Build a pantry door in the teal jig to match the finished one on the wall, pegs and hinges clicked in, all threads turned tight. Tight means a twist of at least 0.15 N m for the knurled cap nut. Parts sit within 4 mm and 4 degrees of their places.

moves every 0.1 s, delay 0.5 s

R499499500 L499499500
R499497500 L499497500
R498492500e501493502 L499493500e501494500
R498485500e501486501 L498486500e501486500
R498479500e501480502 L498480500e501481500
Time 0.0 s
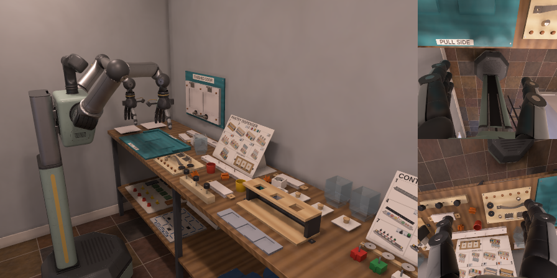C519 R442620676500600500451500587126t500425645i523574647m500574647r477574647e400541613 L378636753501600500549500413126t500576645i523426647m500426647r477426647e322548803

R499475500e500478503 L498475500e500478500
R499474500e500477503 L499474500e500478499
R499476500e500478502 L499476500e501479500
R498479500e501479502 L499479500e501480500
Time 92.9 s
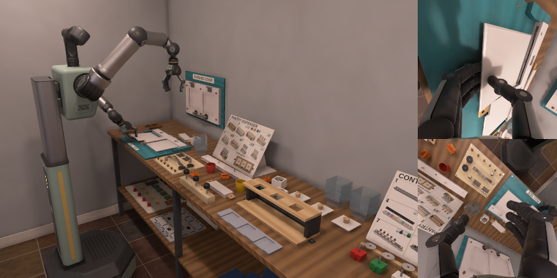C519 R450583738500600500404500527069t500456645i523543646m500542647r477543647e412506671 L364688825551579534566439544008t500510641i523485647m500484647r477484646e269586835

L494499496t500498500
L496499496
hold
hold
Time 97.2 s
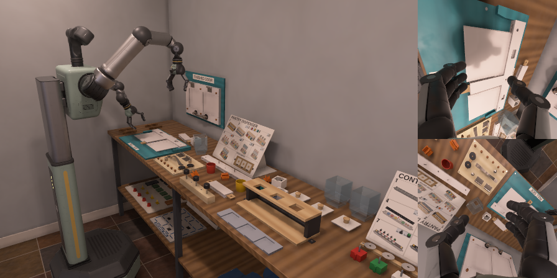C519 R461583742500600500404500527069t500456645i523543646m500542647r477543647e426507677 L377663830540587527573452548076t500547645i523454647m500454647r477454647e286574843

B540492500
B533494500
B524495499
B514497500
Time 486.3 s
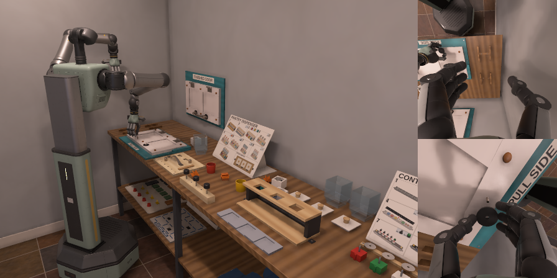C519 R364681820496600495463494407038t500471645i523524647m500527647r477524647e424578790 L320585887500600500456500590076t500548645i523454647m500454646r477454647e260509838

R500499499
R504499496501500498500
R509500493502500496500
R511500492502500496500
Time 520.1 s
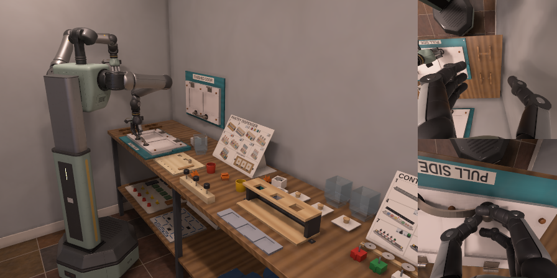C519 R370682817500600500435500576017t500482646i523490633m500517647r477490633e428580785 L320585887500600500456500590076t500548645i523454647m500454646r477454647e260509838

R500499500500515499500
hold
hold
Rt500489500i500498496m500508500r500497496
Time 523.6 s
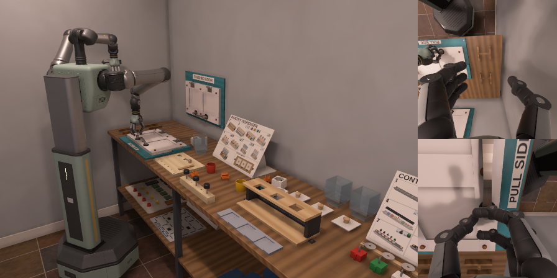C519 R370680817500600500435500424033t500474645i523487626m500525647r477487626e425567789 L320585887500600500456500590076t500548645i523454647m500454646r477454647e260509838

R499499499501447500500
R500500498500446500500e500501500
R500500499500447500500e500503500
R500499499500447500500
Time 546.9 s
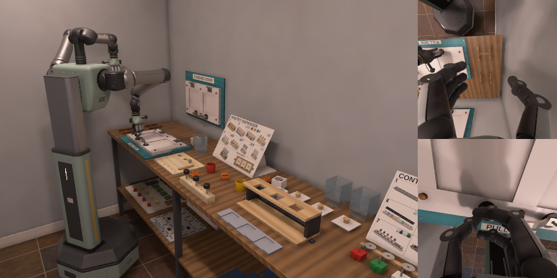C519 R370682817500600501567501426017t500481646i523487626m500516646r477487626e426570788 L320585887500600500456500590076t500548645i523454647m500454646r477454647e260509838

R500500498499553500500m500495500
R500500498500554500500t500502500m500493499
R500500498500553500500t500503500m500491498
R499500499500553500500t500505500m500489497e498499502
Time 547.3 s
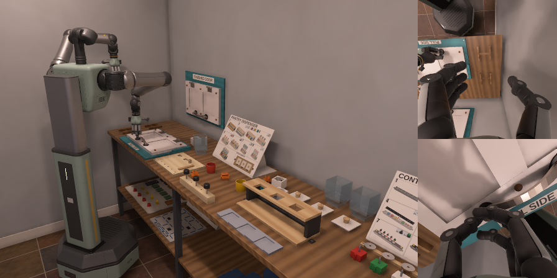C519 R370682817500600501494501400016t500483645i523487626m500516647r477487626e428576786 L320585887500600500456500590076t500548645i523454647m500454646r477454647e260509838

R499500500500553500500t500506499m500488496e497495504
R500499501500553500500
R500500500500552500500e500501500
R500500500500553500500t500501498m500497498e499497502
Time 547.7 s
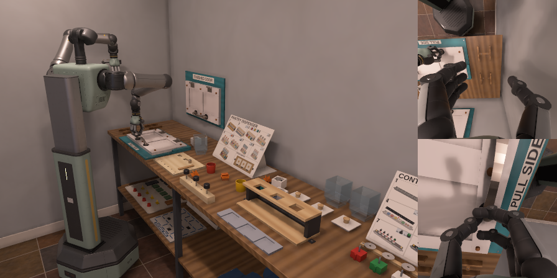C519 R370682817500600500425500434017t500482645i523487626m500517648r477487626e429580785 L320585887500600500456500590076t500548645i523454647m500454646r477454647e260509838

R501500501500553500500t500502497m500496497
R501500500500553500500t500502496m500495497e500504499
R500499499500553500500t500504496m500492496e499495502
R500499500500553500500t500504497m500489496
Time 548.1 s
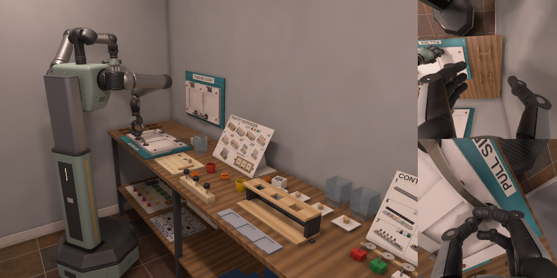C519 R370682816500600500401500517016t500483646i523487626m500516648r477487626e428580785 L320585887500600500456500590076t500548645i523454647m500454646r477454647e260509838

R500499499500553500500t500504499m500487496e501505498
R500500498500550500500
R500500499500541500500t500500504m500498501
R499500498500528500500t500501504m500498502
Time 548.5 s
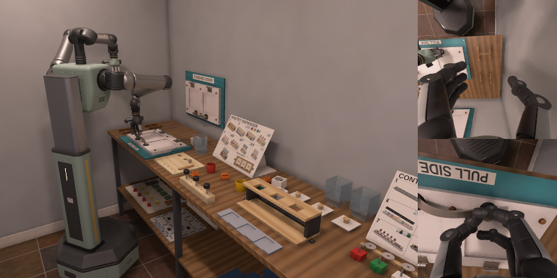C519 R370682817500600500442500582017t500483644i523487626m500518647r477487626e428580785 L320585887500600500456500590076t500548645i523454647m500454646r477454647e260509838

R499500498500514500500t500504504m500497502
R500501499500505500500t500504503m500495500
Rt500505501m500492498
Rt500505497m500492496
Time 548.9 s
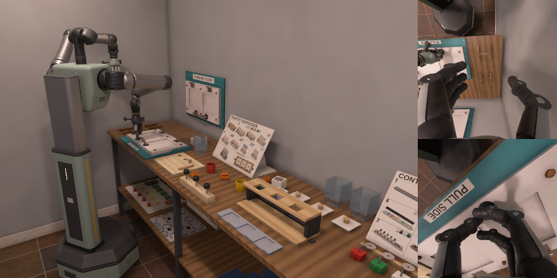C519 R370681817500600500507500600014t500484643i523487626m500515646r477487626e429581784 L320585887500600500456500590076t500548645i523454647m500454646r477454647e260509838

Rt500489499m500507500
Rt500490498m500510501
Rt500490497m500512501
Rt500488498m500507500
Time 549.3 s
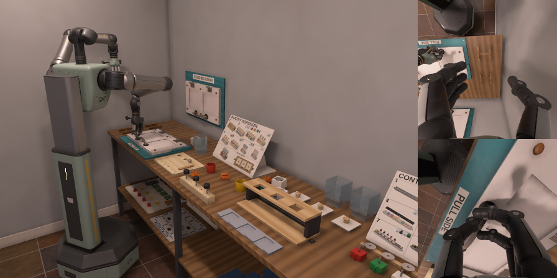C519 R370681817500600500533500594017t500483648i523487626m500517649r477487626e429583784 L320585887500600500456500590076t500548645i523454647m500454646r477454647e260509838

Rt500495499m500501499
Rt500500499m500498498
Rm500497498
Rt500504499
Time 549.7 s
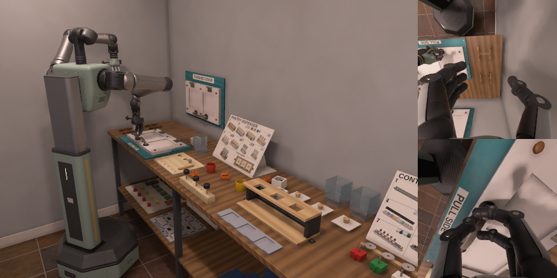C519 R370682817500600500533500594029t500476647i523487626m500523649r477487626e429583784 L320585887500600500456500590076t500548645i523454647m500454646r477454647e260509838

hold
hold
R499495499500492500500e500493502
R499491499500482500500e501489502
R499493499500467500500e501489502
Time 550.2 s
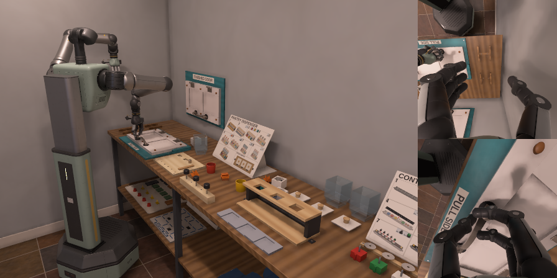C519 R370682817500600500533500594034t500473645i523487626m500524647r477487626e429583784 L320585887500600500456500590076t500548645i523454647m500454646r477454647e260509838

R499498499500454500500e499492503
R500499499501448500500
R500499499500447500500
R500499499500447500500e498489504
R499499499500446500500
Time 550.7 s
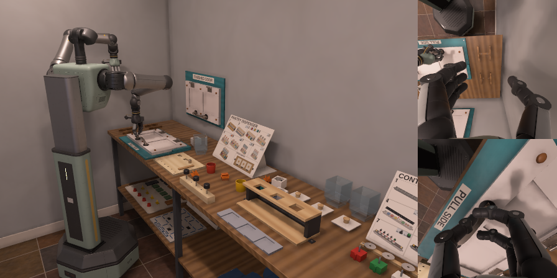C519 R370680817500600500515500599033t500473645i523487626m500524647r477487626e429581784 L320585887500600500456500590076t500548645i523454647m500454646r477454647e260509838

R499499499501447500500
R499500499501447500500
R500500499500447500500e497490504
R500499499500446500500
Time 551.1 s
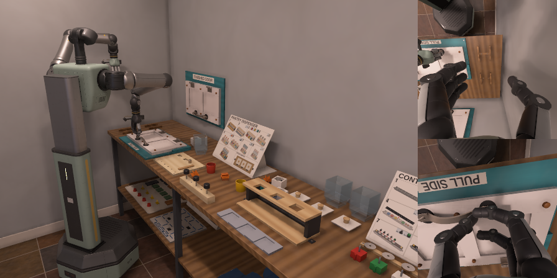C519 R370679817500600500433500574033t500473645i523487626m500524647r477487626e428576786 L320585887500600500456500590076t500548645i523454647m500454646r477454647e260509838

R500499499500446500500
R499499499501446500500e494489506
R499499499501446500500
R500499499500446500500
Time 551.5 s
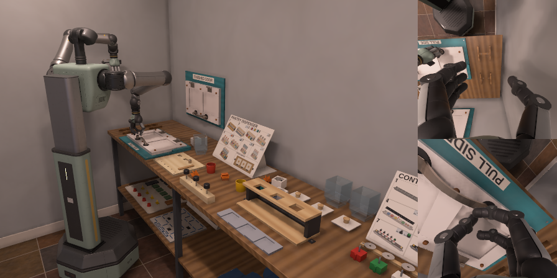C519 R370680817500600500401500514033t500473645i523487626m500524647r477487626e428574786 L320585887500600500456500590076t500548645i523454647m500454646r477454647e260509838

R500500498500446500500e494490505
R500499499501446500500
R500499499501446500500
R499499499500446500500e495496504
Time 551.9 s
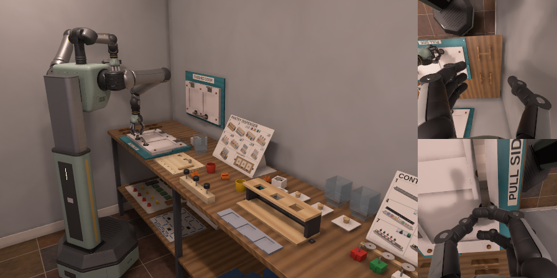C519 R370679817500600501421500438033t500473645i523487626m500524647r477487626e426569788 L320585887500600500456500590076t500548645i523454647m500454646r477454647e260509838

R499500499500447500500e498499502
R500500499501447500500
R500499499501447500500e501503499
R500499499500447500500
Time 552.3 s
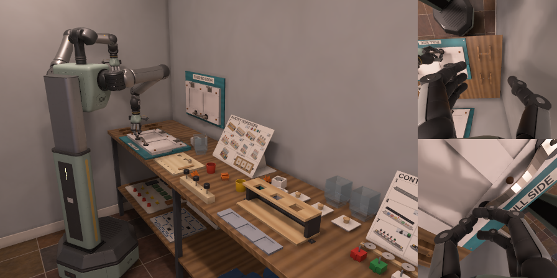C519 R370679817500600500500500400033t500473645i523487626m500524647r477487626e424563790 L320585887500600500456500590076t500548645i523454647m500454646r477454647e260509838

R500500498500447500500e499499501
R499499499501447500500e500503500
R499499499501447500500
R500499499500447500500
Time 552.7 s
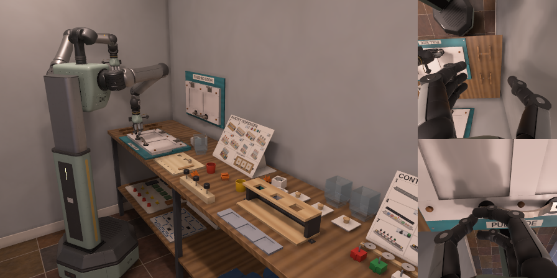C519 R370679817500600500572500431033t500473645i523487626m500524647r477487626e423562791 L320585887500600500456500590076t500548645i523454647m500454646r477454647e260509838

R500499499500446500500
R500500499500448500500
R500504499500461500500
R499507499501475500500
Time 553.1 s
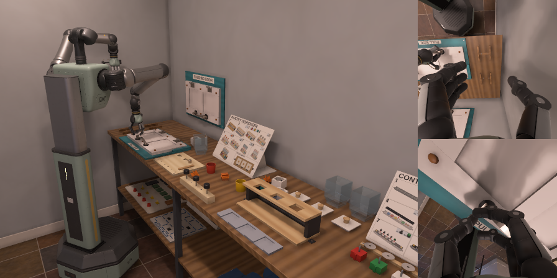C519 R370680817500600500600500493033t500473645i523487626m500524647r477487626e423563791 L320585887500600500456500590076t500548645i523454647m500454646r477454647e260509838

R500505498501488500500
R500501499
hold
hold
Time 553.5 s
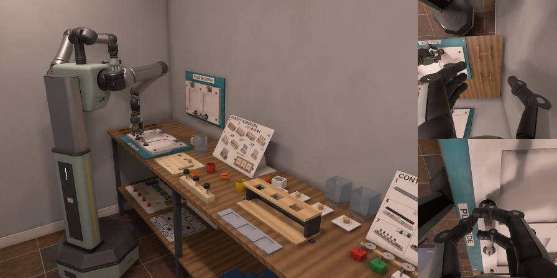C519 R370680817500600500577500564033t500473645i523487626m500524647r477487626e421559792 L320585887500600500456500590076t500548645i523454647m500454646r477454647e260509838

R499499500
hold
R499499500
hold
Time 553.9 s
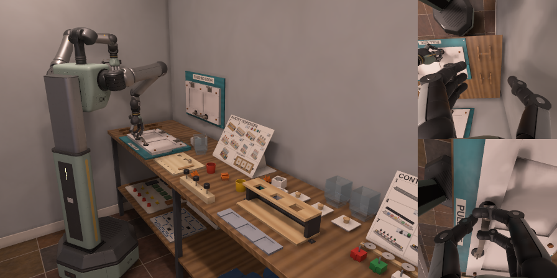C519 R370682817500600501566499576033t500473645i523487626m500524647r477487626e420559793 L320585887500600500456500590076t500548645i523454647m500454646r477454647e260509838

hold
hold
Rt500511500m500491500
hold
Rt500509500
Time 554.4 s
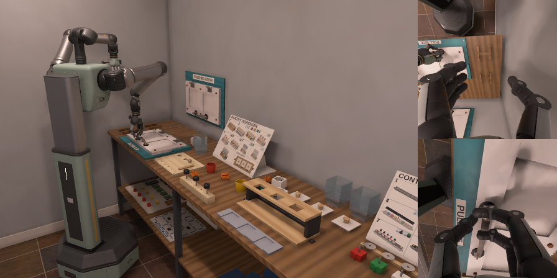C519 R370682817500600501566499575033t500473645i523487626m500524647r477487626e420559793 L320585887500600500456500590076t500548645i523454647m500454646r477454647e260509838

hold
Rt500503500m500495499
Rt500505499m500492498
Rt500507499m500490497
Rt500508498m500488497
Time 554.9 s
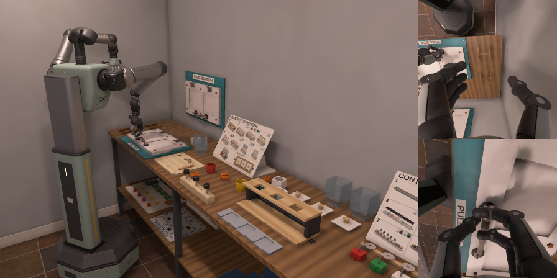C519 R370682817500600501566499575019t500481645i523487626m500518647r477487626e420559793 L320585887500600500456500590076t500548645i523454647m500454646r477454647e260509838

Rt500509497m500487496
Rt500510496m500486495
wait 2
R500500499500510500500
R500500499500522500500
R499500499500535500500
R500500499500546500500
R500500500500551500500e506511496
R500500500500553500500
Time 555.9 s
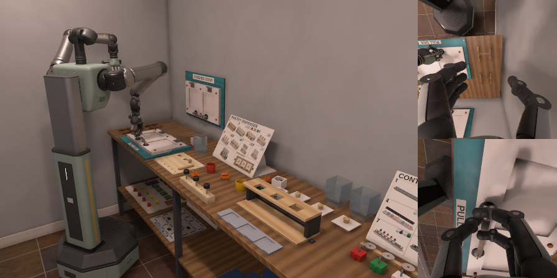C519 R370681817500600501566499575015t500483645i523487626m500516648r477487626e420559793 L320585887500600500456500590076t500548645i523454647m500454646r477454647e260509838

R500500499500553500500
R500500499500553500500
R500500500499553500500e504510498
R500500499499553500500
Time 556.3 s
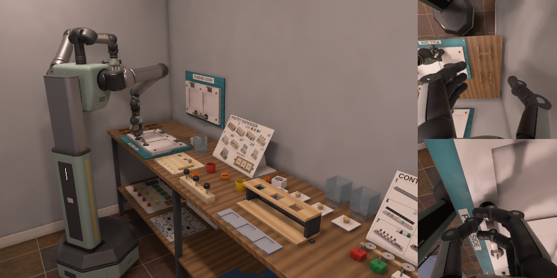C519 R370681817500600501594500535015t500483645i523487626m500516648r477487626e422563792 L320585887500600500456500590076t500548645i523454647m500454646r477454647e260509838

R500500499500552500500
R500500499500553500500
R500500499500553500500e502510497
R500500499500553500500
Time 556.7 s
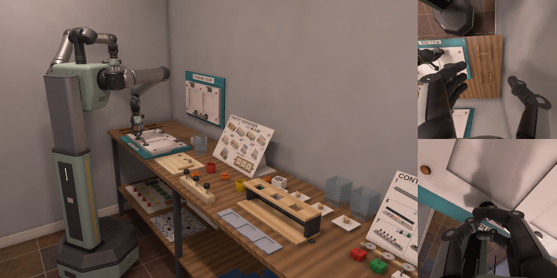C519 R370682817500600501591500458015t500483645i523487626m500516647r477487626e425568790 L320585887500600500456500590076t500548645i523454647m500454646r477454647e260508839

R500500499500553500500
R500500499499553500500
R500499499499553500500e501508498
R500500499500553500500
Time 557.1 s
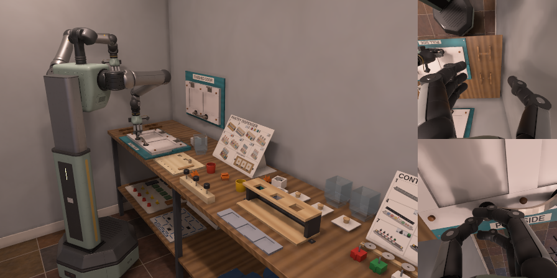C519 R370682817500600500524500403015t500483645i523487626m500516647r477487626e427574787 L320585887500600500456500590076t500548645i523454647m500454646r477454647e260509838

R500500499500552500500
R500499499500553500500e499507499
R500500499499554500500e498496503
R499500499500553500500
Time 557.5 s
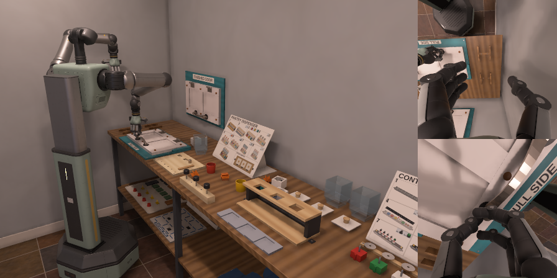C519 R370682817500600500457500410015t500483645i523487626m500516648r477487626e428577786 L320585887500600500456500590076t500548645i523454647m500454646r477454647e260509838

R499499499500552500500e500504499
R500499499500552500500e498498502
R500500499500554500500t500501500m500497499e499496502
R499500500500554500500m500496498
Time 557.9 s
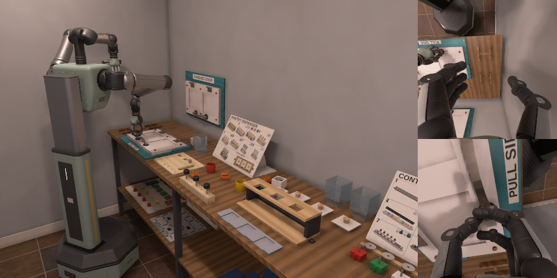C519 R370682817500600500403500477015t500483645i523487626m500516648r477487626e428580785 L320585887500600500456500590076t500548645i523454647m500454646r477454647e260509838

R499500499500554501500m500495497e500503499
R499501499500553501500t500501499m500494497e499499501
R500500499500552500500t500503498m500493497
R499500499500551500500t500504497e501507498
